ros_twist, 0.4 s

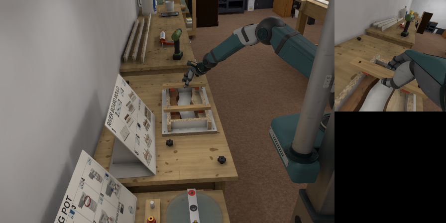R 642 494 75, -5 51 -86, 100 5 -3, 26, tips 15 25 124, 24 66 125, 7 66 125. Base. Camera -643 512 732, 84 6 -54, 3 -100 -7

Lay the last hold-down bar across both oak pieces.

twist: {linear: {x: 0.002, y: 0.000, z: -0.025}, angular: {x: 0.00, y: 0.00, z: 0.00}}
gripper: {position: 0.011}
thumb: {thumb_x: 0.001, thumb_y: 0.002, thumb_z: 0.000}
index: {index_x: 0.000, index_y: 0.000, index_z: 0.000}
middle: {middle_x: 0.000, middle_y: 0.000, middle_z: 0.000}
cmd_vel: {linear: {x: 0.000, y: 0.000}, angular: {z: 0.000}}
